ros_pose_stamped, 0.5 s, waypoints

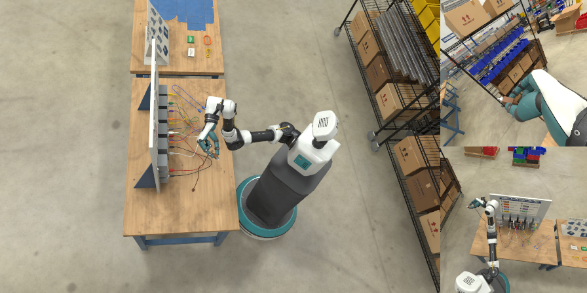R 529 -328 762, 30 87 -39, 94 -33 0, 3, tips 16 33 124, 16 56 125, 7 45 63, -10 43 56, -22 41 51. Base. Camera 1050 -48 1968, -42 -21 -88, -63 76 12
pose: {position: {x: 0.5292, y: -0.3283, z: 0.7615}, orientation: {x: -0.680, y: -0.484, z: -0.449, w: 0.319}}
gripper: {position: 0.0027}
thumb: {thumb_x: 0.0163, thumb_y: 0.0327, thumb_z: 0.1236}
index: {index_x: 0.0160, index_y: 0.0563, index_z: 0.1253}
middle: {middle_x: 0.0066, middle_y: 0.0445, middle_z: 0.0626}
ring: {ring_x: -0.0103, ring_y: 0.0431, ring_z: 0.0561}
little: {little_x: -0.0218, little_y: 0.0414, little_z: 0.0508}
base: {forward: 0.0000, left: 0.0000, turn_left: 0.000}

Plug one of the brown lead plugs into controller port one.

pose: {position: {x: 0.5291, y: -0.3282, z: 0.7616}, orientation: {x: -0.680, y: -0.484, z: -0.449, w: 0.319}}
gripper: {position: 0.0000}
thumb: {thumb_x: 0.0193, thumb_y: 0.0571, thumb_z: 0.1138}
index: {index_x: 0.0211, index_y: 0.0322, index_z: 0.1135}
middle: {middle_x: 0.0066, middle_y: 0.0446, middle_z: 0.0630}
ring: {ring_x: -0.0104, ring_y: 0.0433, ring_z: 0.0560}
little: {little_x: -0.0213, little_y: 0.0412, little_z: 0.0510}
base: {forward: 0.0000, left: -0.0001, turn_left: 0.000}
